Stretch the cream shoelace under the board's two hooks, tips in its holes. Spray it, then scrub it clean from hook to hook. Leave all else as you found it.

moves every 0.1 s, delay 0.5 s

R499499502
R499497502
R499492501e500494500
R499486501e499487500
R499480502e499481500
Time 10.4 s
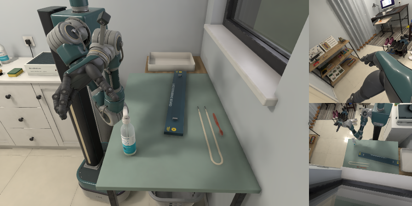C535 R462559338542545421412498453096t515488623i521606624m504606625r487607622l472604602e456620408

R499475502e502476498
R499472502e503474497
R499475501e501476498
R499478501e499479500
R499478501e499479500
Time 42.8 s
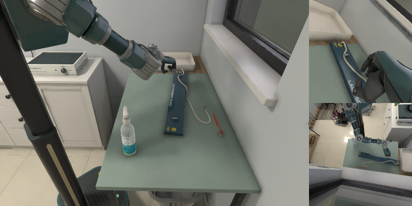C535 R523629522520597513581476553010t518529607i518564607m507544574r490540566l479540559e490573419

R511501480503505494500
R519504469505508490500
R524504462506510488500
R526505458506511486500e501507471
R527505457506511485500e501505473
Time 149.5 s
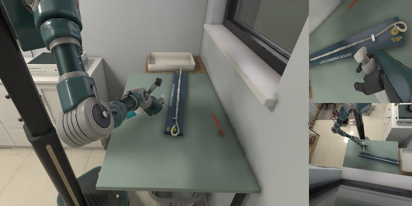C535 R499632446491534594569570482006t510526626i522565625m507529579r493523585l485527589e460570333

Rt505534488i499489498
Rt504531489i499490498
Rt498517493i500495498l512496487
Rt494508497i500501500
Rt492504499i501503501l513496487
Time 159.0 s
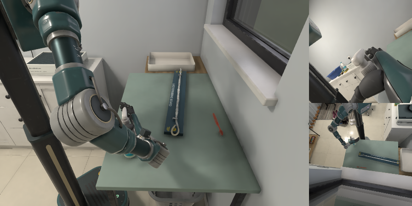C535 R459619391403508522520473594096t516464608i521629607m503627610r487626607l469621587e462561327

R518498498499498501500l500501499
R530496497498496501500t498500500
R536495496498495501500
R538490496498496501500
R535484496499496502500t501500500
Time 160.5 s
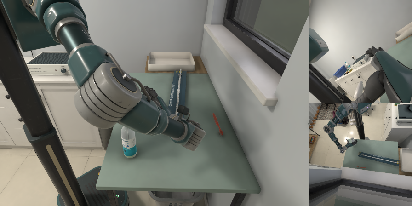C535 R484591386401507514512477597096t516464607i521630607m504631608r487631604l469625583e479539325

R500491501
hold
hold
hold
hold
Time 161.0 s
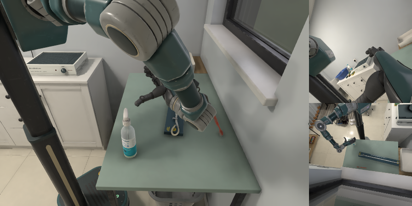C535 R487574387401506514512477597096t516464607i521630607m504631608r487631605l469625583e496510336

R498499500
R497499500
hold
R497499500
hold
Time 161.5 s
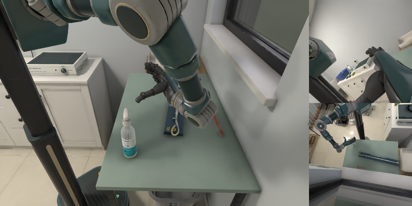C535 R487573386401506514512477597096t516464607i521630607m504631608r487631605l469625583e496510336

hold
B501501501
B506505505
B515514513
B525524523
B534534532
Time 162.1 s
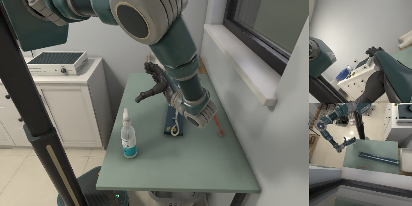C535 R487573386401506514512477597096t516464607i521630607m504631608r487631605l469625583e497509336

B541540539
B545545542
B547546544
B546546543
B543543540
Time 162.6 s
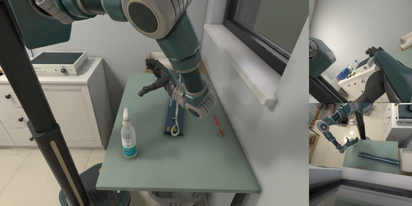C535 R489573403401506509507477597096t516464607i521630607m504631608r487631605l469625583e502509355

B537538535
B530530529
B522521521
B512511511
hold
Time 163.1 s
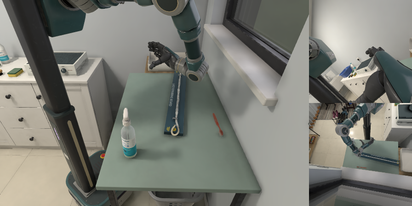C535 R491573452400506493492477597096t516464607i521630607m504631608r487631605l469625583e511509405

hold
hold
hold
hold
hold
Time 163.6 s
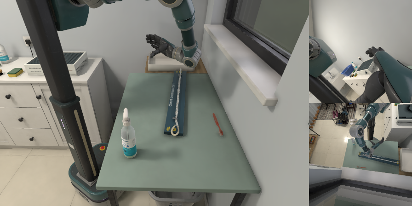C535 R490573472401506486485477596096t516464607i521630607m504631608r487631605l469625583e513509426

hold
hold
hold
hold
hold
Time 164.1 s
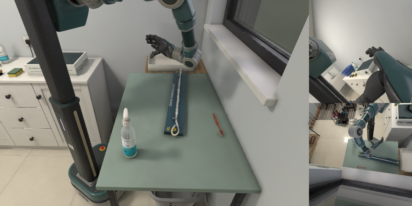C535 R490573471401506487486477596096t516464607i521630607m504631608r487631605l469625583e513509425

Rt500502502i499497503m500492503r500498501
Rt501508508i497490510m500461507r500476510l501493508
Rt501515512i495485512m501428490r500433502l503462522
Rt498519513i495478514m502427467r502419476l507426509
Rt500516509i497484508m502453460r503438452l509424472
Rt501510505m501482474l506454457
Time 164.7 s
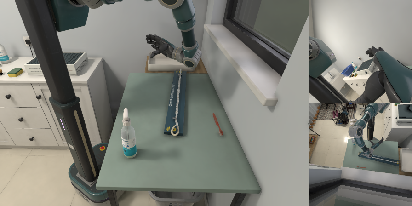C535 R490573471401506487486477596096t516464607i521629607m504629609r487631605l469625583e513509426

Rt500505502
Rm500499498l501499491
Rl501500498
Rl501500498
Rl500500498e494508488
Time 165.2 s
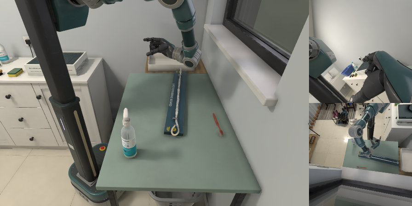C535 R490573471401506487486477596075t516486622i515606623m506544577r490541571l479540572e513509426

Rl500500498e491512483
Rl500500498e491512485
Re493509490
hold
hold
hold
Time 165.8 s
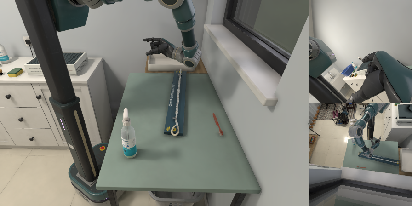C535 R490573471401506487486477596072t515487623i515606623m506543575r490540566l479539561e511511422

hold
hold
hold
hold
hold
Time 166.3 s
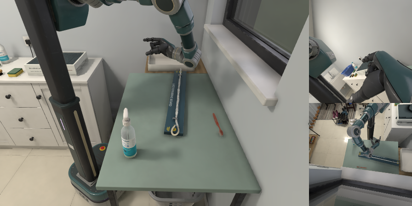C535 R490573471401506487486477596072t515487623i515606623m506543575r490540566l479539560e510513420

Re493512488
hold
hold
hold
hold
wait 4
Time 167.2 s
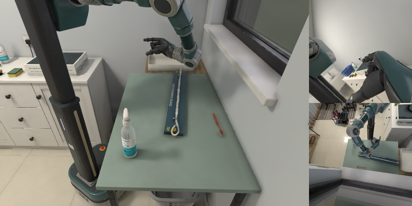C535 R490573471401506487486477596072t515487623i515606623m506543575r490540566l479539560e508515417

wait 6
R503503497498502498500t500504501i500489502
R509507493495505496500t500509501i500484501e499497496
R516512489493509493500t500511501i500483495
R520514488491511491500t500512500i500486488
R522516486489512491500t500511496i501488484e497494494
R523517486489512491500t500512488i501489488e494499489
